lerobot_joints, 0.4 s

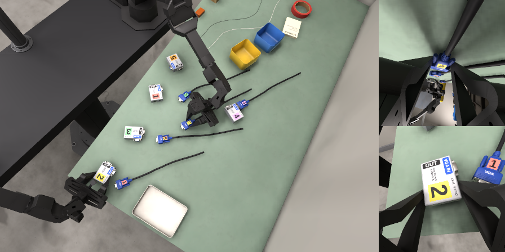R joints 18 36 99 58 57 58, 447 -193 17, -14 70 -70, 98 20 0, 49. L joints 16 57 52 42 78 -105, 561 189 20, -22 -62 -75, 95 -33 -1, 30. Camera 732 -132 992, -16 30 -94, 78 63 7
{"right_j1.pos": 17.9, "right_j2.pos": 35.6, "right_j3.pos": 98.8, "right_j4.pos": 57.7, "right_j5.pos": 56.8, "right_j6.pos": 58.3, "right_grip.pos": 75, "left_j1.pos": 15.8, "left_j2.pos": 57.3, "left_j3.pos": 51.8, "left_j4.pos": 42.2, "left_j5.pos": 78.2, "left_j6.pos": -104.7, "left_grip.pos": 45}

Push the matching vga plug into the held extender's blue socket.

{"right_j1.pos": 18.5, "right_j2.pos": 33.7, "right_j3.pos": 98.6, "right_j4.pos": 56.3, "right_j5.pos": 57.5, "right_j6.pos": 59.7, "right_grip.pos": 59, "left_j1.pos": 17.9, "left_j2.pos": 51.4, "left_j3.pos": 53.0, "left_j4.pos": 37.6, "left_j5.pos": 79.8, "left_j6.pos": -98.7, "left_grip.pos": 30}
